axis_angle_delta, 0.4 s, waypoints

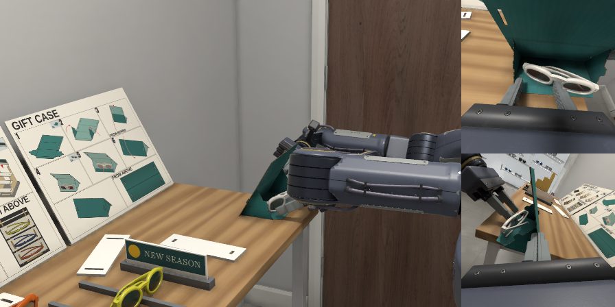R 644 -166 56, 5 99 -15, 86 3 50, 0. L 572 -35 22, 86 3 -50, 3 -100 0, 55. Base. Camera 66 1180 554, 45 -84 -29, -88 -47 -3

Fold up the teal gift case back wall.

right position: 0.0 0.0 0.0; rotation: -0.80 -0.53 -0.27 0.1; gripper: 0.0
left position: -2.8 -0.8 0.0; rotation: 0.00 0.03 -1.00 2.1; gripper: 6.6
